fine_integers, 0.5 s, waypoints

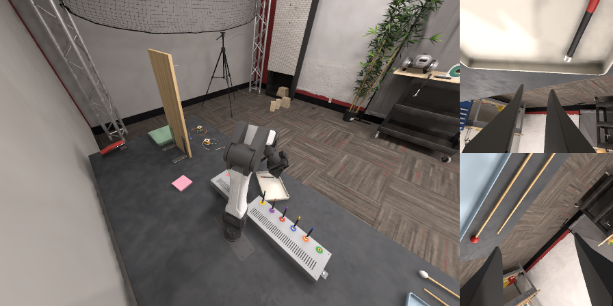R 363 -299 176, 74 4 -67, 37 81 46, 75. L 390 385 61, 44 -45 -78, 71 70 0, 27. Camera -112 70 656, 44 63 -64, 82 -57 0
36337,-29851,17614,7066,22255,3683,7500,38977,38517,6080,9563,23003,-3425,2680

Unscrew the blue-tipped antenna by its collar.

36337,-29851,17614,7077,22249,3678,7500,33894,30317,10519,16290,22357,-2727,2680
